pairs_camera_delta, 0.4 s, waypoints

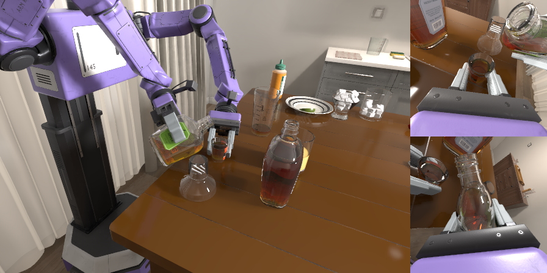R -57 13 607, 40 81 -42, -17 -39 -91, 58. L 39 39 676, -18 83 -53, -98 -12 14, 43. Camera 1308, 4 -87 -50

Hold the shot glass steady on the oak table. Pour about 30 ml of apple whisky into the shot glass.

R: position x=-27 y=-15 z=-41 rotation rx=+2.0 ry=+18.7 rz=-15.8 grip=-10 | L: position x=+0 y=+0 z=+0 rotation rx=+0.6 ry=+0.3 rz=-0.3 grip=-6
